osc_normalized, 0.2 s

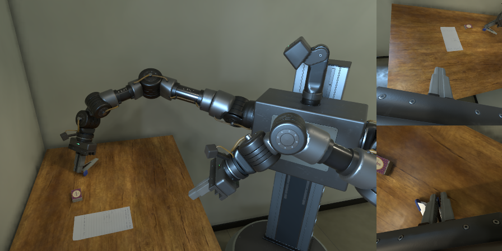R 478 -774 16, 43 0 -90, -2 -100 0, 9. L 570 -173 207, 27 -67 -69, -90 -42 6, 0. Camera 1093 123 698, -77 -46 -44, -52 86 0

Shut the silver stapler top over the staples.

[0.000, 0.000, 0.000, 0.000, 0.000, 0.000, 0.67, 0.000, 0.000, 0.000, 0.000, 0.000, 0.000, 1.00]
